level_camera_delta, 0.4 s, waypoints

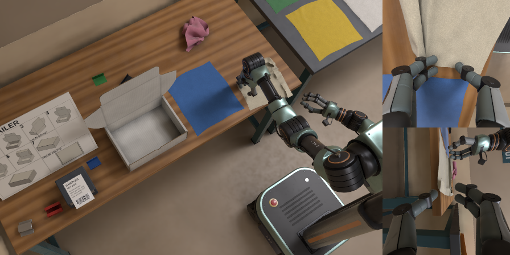R 606 1645 802, -89 12 45, -7 -99 12, 30, tips 0 -24 146, 12 23 146, -12 23 147. L 343 1639 850, 6 100 4, 54 0 -84, 30, tips 0 24 146, 12 -23 146, -12 -23 146. Base. Camera 2476, 6 93 37, 100 -6 0

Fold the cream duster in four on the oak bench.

R500500500500500500499t500500500i500500500m500500500 L504513501500500501501i500500500m500500500 B500500500
